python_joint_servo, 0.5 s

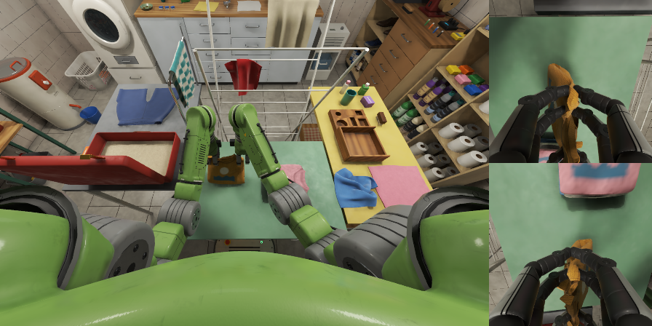R joints -27 -3 58 55 118 153 -36, 462 6 952, -8 0 -100, -100 1 8, 0, tips 18 -4 147, 18 5 147, -18 12 145, -18 -7 144. L joints -8 -17 66 64 115 154 -57, 462 142 952, -4 0 -100, 100 -1 -4, 0, tips 18 9 144, 18 -7 143, -18 -11 144, -18 7 144. Torso joints 779. Base. Head 0 62. Camera 98 1 1607, 47 0 -88, 0 -100 0
right.servo_j([-0.469, -0.048, 1.009, 0.968, 2.063, 2.669, -0.628])
right.gripper.move(0.000)
right.move_thumb(0.018, -0.004, 0.147)
right.move_index(0.018, 0.005, 0.147)
right.move_middle(-0.018, 0.012, 0.145)
right.move_ring(-0.018, -0.007, 0.144)
left.servo_j([-0.142, -0.304, 1.148, 1.123, 2.011, 2.688, -1.000])
left.gripper.move(0.000)
left.move_thumb(0.018, 0.009, 0.144)
left.move_index(0.018, -0.007, 0.143)
left.move_middle(-0.018, -0.011, 0.144)
left.move_ring(-0.018, 0.007, 0.144)
torso.move(0.779)
base.move(0.000, 0.000, 0.000)
head.move(0.001, 1.083)

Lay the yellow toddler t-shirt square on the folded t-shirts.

right.servo_j([-0.496, -0.202, 1.234, 0.974, 1.944, 2.808, -0.653])
right.move_thumb(0.019, 0.022, 0.130)
right.move_index(0.018, -0.032, 0.121)
right.move_middle(-0.018, -0.020, 0.126)
right.move_ring(-0.018, 0.023, 0.125)
left.servo_j([-0.151, -0.474, 1.347, 1.169, 1.948, 2.750, -1.123])
left.move_thumb(0.018, -0.011, 0.134)
left.move_index(0.018, 0.020, 0.127)
left.move_middle(-0.018, 0.019, 0.127)
left.move_ring(-0.018, -0.022, 0.127)
